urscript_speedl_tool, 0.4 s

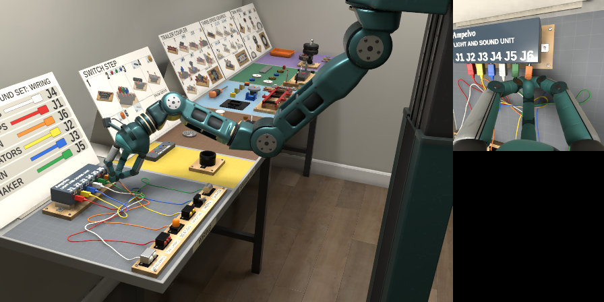R -258 625 1249, -38 92 -11, 72 37 59, 2, tips 0 -10 152, 8 5 153, 7 -4 137. Base. Camera 674, 2 39 92, 100 -6 0

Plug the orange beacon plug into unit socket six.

speedl(in_tool([0.000, 0.000, 0.000, 0.00, 0.00, 0.00]), a=5)
rq_move(254)
set_thumb([0.000, 0.000, 0.000])
set_index([0.000, 0.000, 0.000])
set_middle([0.000, 0.000, 0.000])
set_base([0.000, 0.000, 0.000])
